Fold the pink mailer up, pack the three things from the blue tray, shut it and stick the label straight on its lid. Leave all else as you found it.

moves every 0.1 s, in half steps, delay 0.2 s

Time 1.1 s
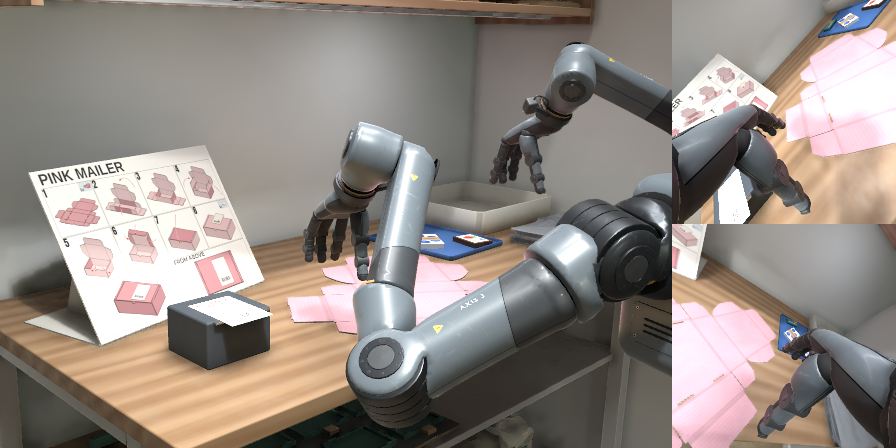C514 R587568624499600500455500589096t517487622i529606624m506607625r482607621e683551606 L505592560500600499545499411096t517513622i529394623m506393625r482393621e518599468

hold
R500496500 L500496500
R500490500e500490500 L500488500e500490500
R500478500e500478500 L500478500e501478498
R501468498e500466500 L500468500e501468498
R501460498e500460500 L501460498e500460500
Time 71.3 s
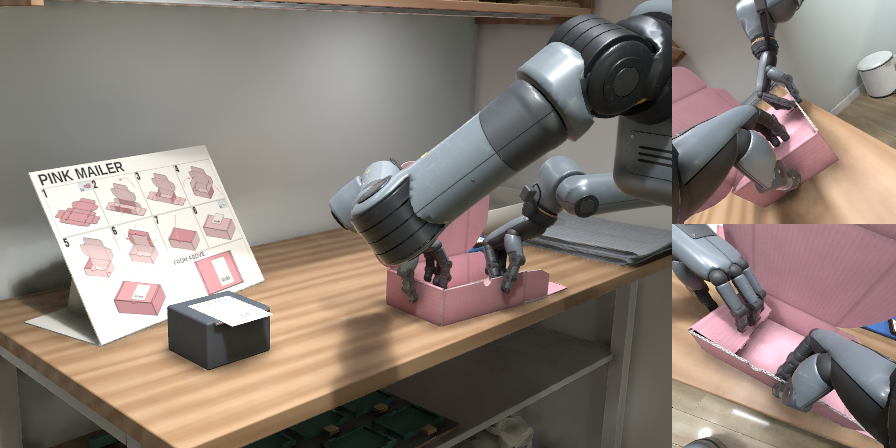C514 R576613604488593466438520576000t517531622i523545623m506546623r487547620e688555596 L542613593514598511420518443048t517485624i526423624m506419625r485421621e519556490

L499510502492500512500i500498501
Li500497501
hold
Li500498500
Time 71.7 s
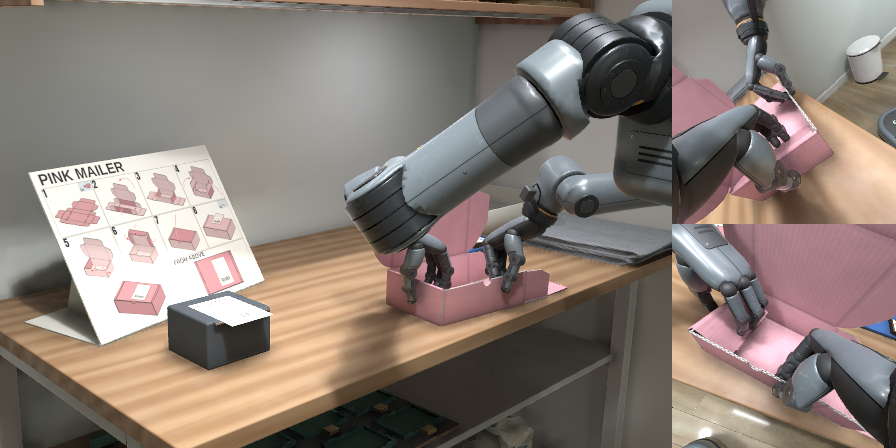C514 R576613604488593466437520576000t517531622i523545623m506546623r487547620e688555596 L542614593506600504419507442048t517485624i526422625m506421625r485421621e518555492

hold
Lm500501499
L496506503499500502500t500497500i500502500r500503500
L496508503496498504500t500495500i500505500m500501500r500505500
L496508503493498510500i500501500m500500501r500505500
L494510504490500511500t500495500i500499500r500505500
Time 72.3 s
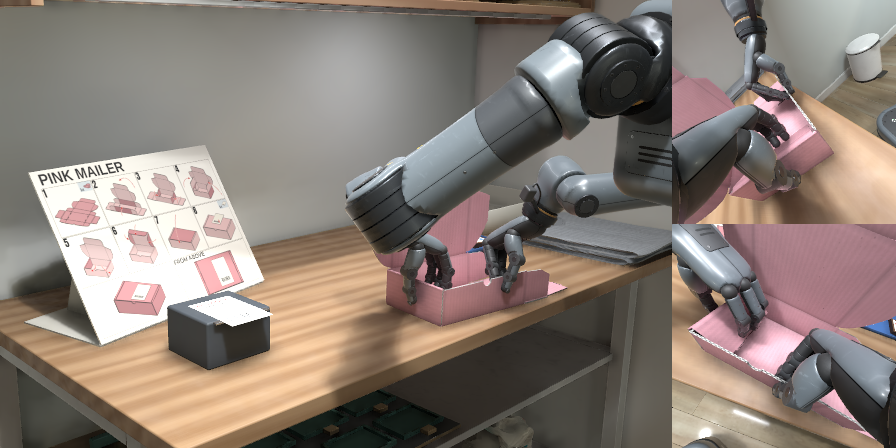C514 R576613604488593466437520576000t517531622i523545623m506546623r487547620e688555596 L541614593504600503419505442046t517483624i526421625m506421624r485423621e518555493

L494512504489500512500t500496500m500499500r500506500
L496512504491498513500t500496500r500501500
L496512504492498512500t500496500
L496512504490498511500t500496500
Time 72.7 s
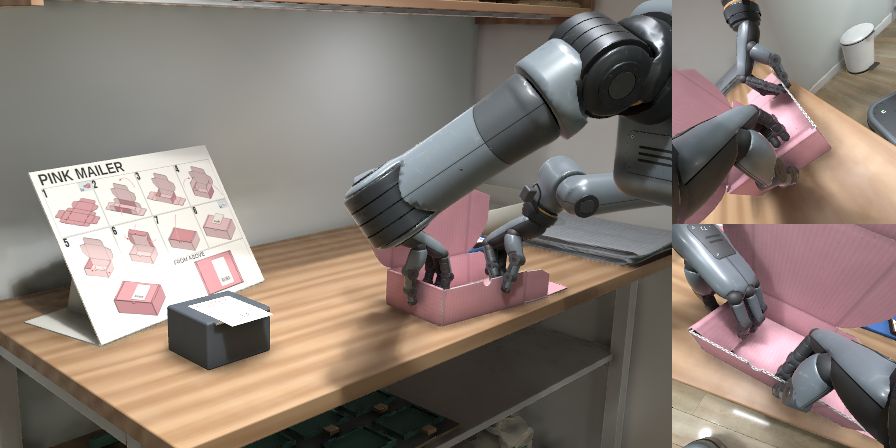C514 R576613604488593466437520576000t517531622i523545623m506546623r487547620e688555596 L541616593494600496420493441041t517478624i527421625m506420625r485428621e517554496

L496512504490498511500t500496500r500499500
L496512503489500512500t500496500
L496512503492500512500t500496500
L498510504495500506500t500496500
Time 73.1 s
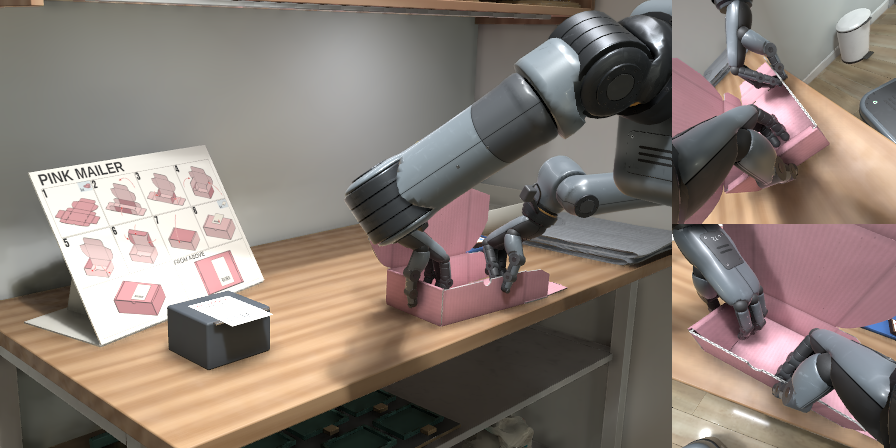C514 R576613604488593466437520576000t517531622i523545623m506546623r487547620e688555596 L540618593485598490421482442037t517474624i527420625m506420625r485426621e518554499

Lt500495498i500504499m500502499r500501500
Lt500495498
Lt500493498i500506500m500504500
Lt501492498m500503500
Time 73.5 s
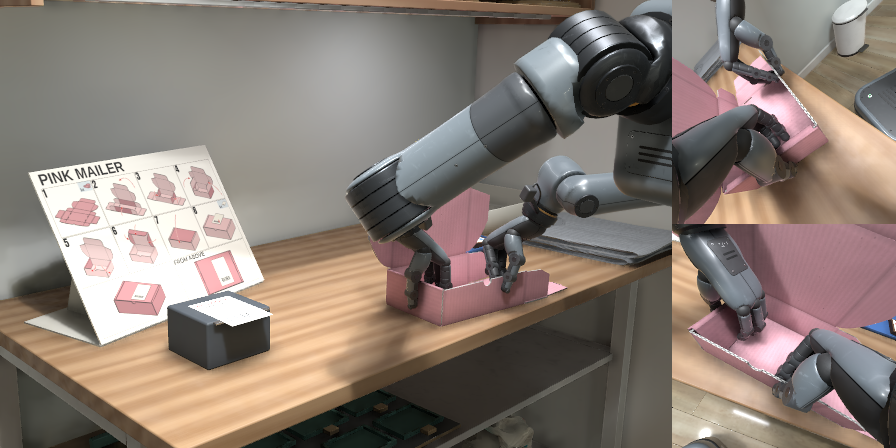C514 R576613604488593466437520576000t517531622i523545623m506546623r487547620e688555596 L539618593483598488421479442033t517471623i526423624m506422624r485427621e518554500

Lt501491498i500504500r500501500
Lt501490498i500504500m500502500
Lt501489497i500505499m500502500r500501500
Lt501488497i500505499m500502500r500501500
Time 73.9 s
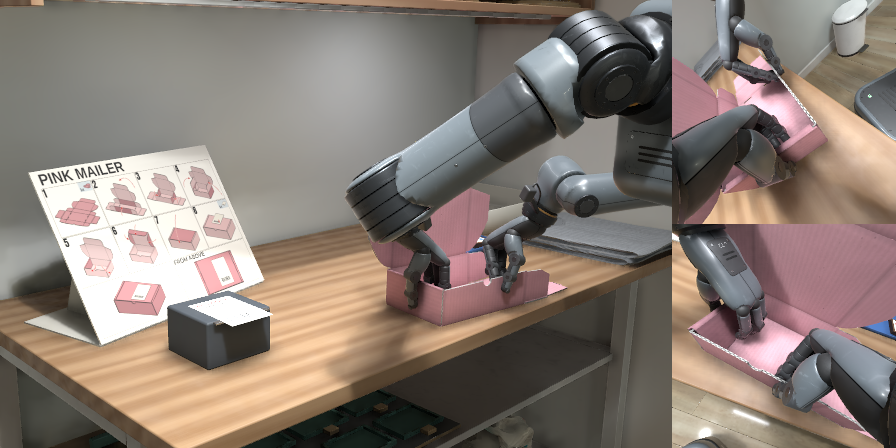C514 R576613604488593466437520576000t517531622i523545623m506546623r487547620e688555596 L539619593483598488421479442029t517470623i526425625m506424624r485428621e518554500

L500502504503500495500t501487497i500506499m500503500r500502500
L498500504507500490500t501487496i500506499m500503499
L499500502508500488500t502485496i500507499m500503499r500502500
L499500502508500488500t502484495i500507498m500504499r500503500
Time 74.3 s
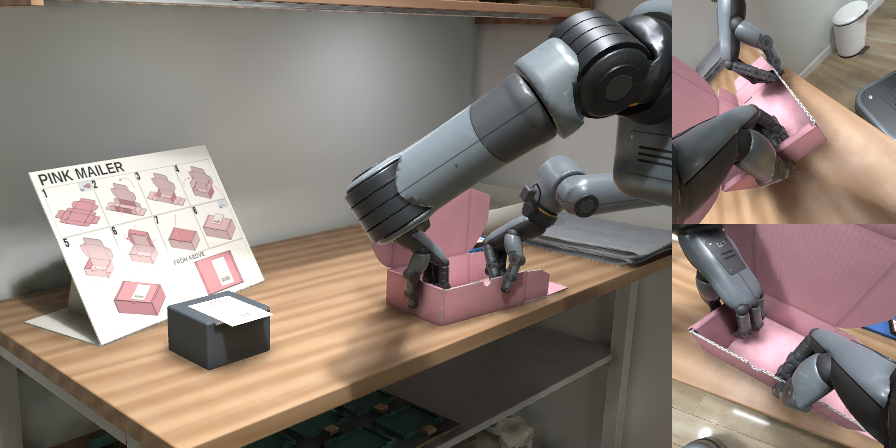C514 R576613604488593466437520576000t517531622i523545623m506546623r487547620e688555596 L539619593487599491421484441025t516468623i526427624m506426624r485428621e518554499

L499500502509500487500i499508498
L499500502509500487500t502483495r500504499
L499500502509500487500t503483494i499508498m500503499r500505499
L500500504509500487500t503482494m500503499
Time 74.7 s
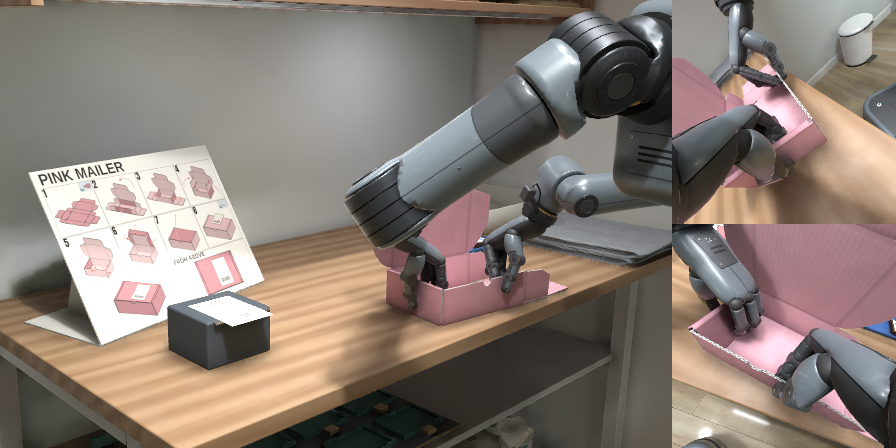C514 R576613604488593466438520576000t517531622i523545623m506546623r487547620e688555596 L539618593496600497420495440022t516467622i526429624m506428624r485429621e518554495

L500500504509500487500t503481493i499509498m500504499
L501500503511500488500r500505499
L501500503511500488500t503480493i499510498m500504499
L501498503509500487500t504480493r500506498
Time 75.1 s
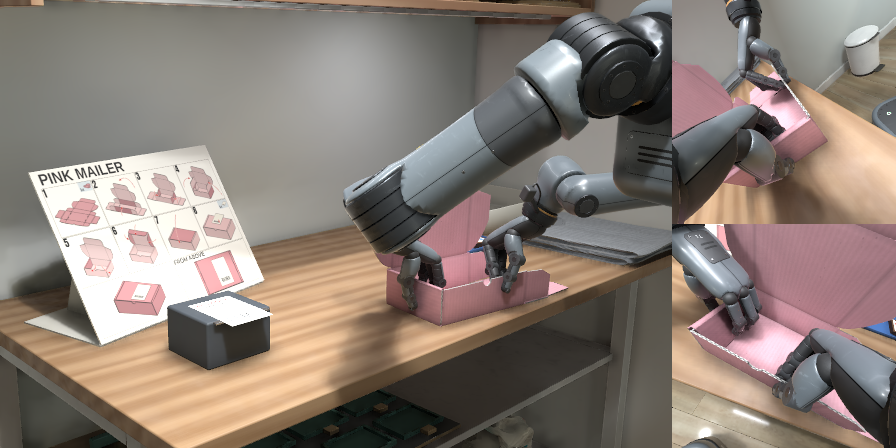C514 R576613604488593466438520576000t517531622i523545623m506546623r487547620e688555596 L538618593503600503420504440020t516465622i526430624m506429624r485430621e518555493

Lt504480493i499510498m500504499
L504500506503500495500t504479492i499511497m500505499r500506498
Lt504478491i499511497m500505499
L507498508t504477491i499511497
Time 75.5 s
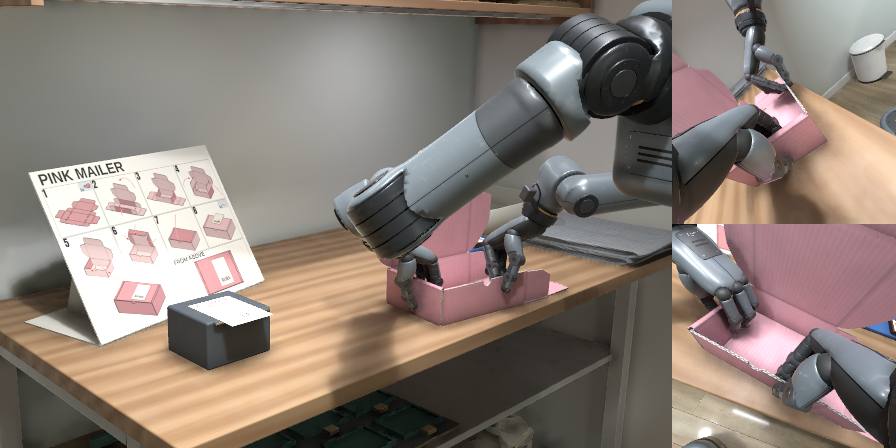C514 R576613604488593466438520576000t517531622i523545623m506546623r487546620e688555596 L538619592509599507420511441013t516462621i525433624m506432623r486433620e519556491

Lt504477490m500504499r500504499
L506498505505500494500t505476490i499510497m500504499r500504499
R504524496 L504498504510500489500t505476489i499511497m500504499r500504499
L504496504509500487500t505476489m500504499r500504499
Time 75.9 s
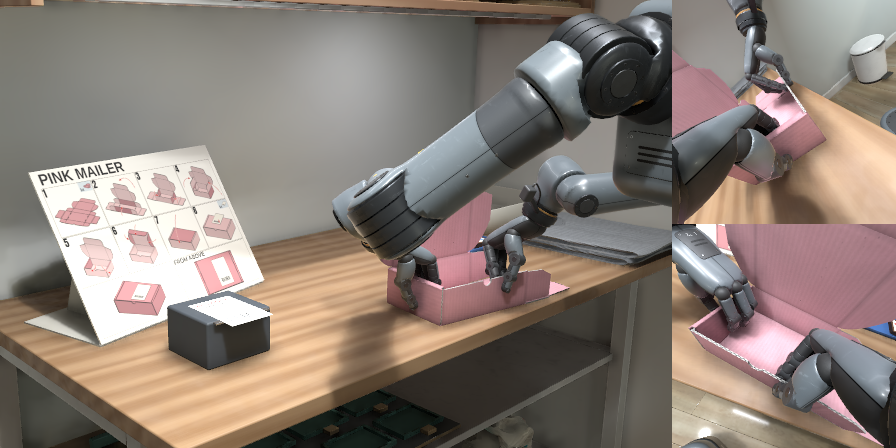C514 R576613604488593466438520576000t517531622i523545623m506546623r487546619e688555596 L537619592510599508421513441006t516459621i525437623m506435623r486435620e519556491

L504496504509500487500i499511497m500504499r500504499
L503498504510500485500
L503498504512500486500t506477489i499511496
L503498504507500490500m500504498r500505499e502502496
